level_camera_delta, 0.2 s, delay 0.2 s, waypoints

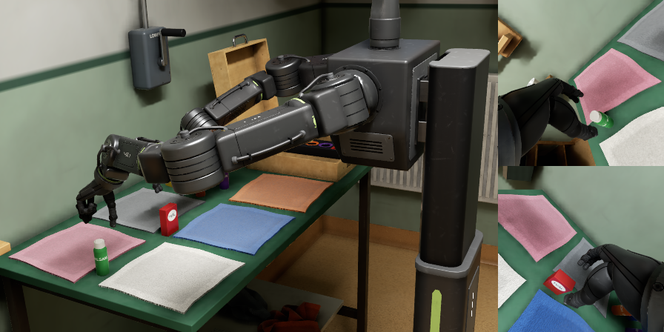R -229 590 1516, 0 100 0, -89 0 45, 57, tips 13 4 105, 20 73 105, 5 73 105, -8 33 56, -18 33 50. L -360 576 1307, 0 100 0, 88 0 -47, 59, tips 13 -6 105, 20 -81 107, 5 -76 105, -8 -33 55, -18 -33 50. Base. Camera 1532, -1 33 94, 100 4 0

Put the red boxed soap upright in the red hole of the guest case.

R492552499500505501486t500512499i500493500m500493500r500500499l500500500 L491547500500503501487t499497500i500511499m500507500r500500501l500500500 B500501500
